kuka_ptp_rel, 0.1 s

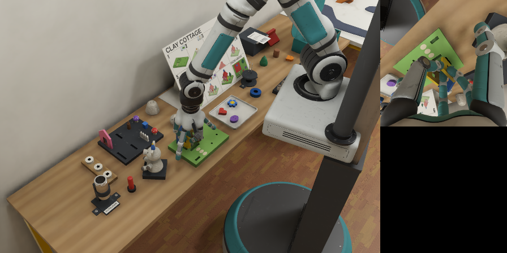R joints -36 27 125 -5 26 54, 411 242 84, 5 -2 -100, 97 -24 5, 11, tips 0 -12 144, 90 -29 145, 10 11 145, -9 11 145, -100 -32 140. Torso joints 712. Base. Camera -31 1097 1083, 33 -64 -70, -89 -46 0

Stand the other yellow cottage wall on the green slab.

PTP_REL {A1 -0.06, A2 0.08, A3 -0.10, A4 0.00, A5 0.02, A6 0.06}
GRIP(0.0)
SET_middle({middle_x -1.0, middle_y 0.2, middle_z -0.4})
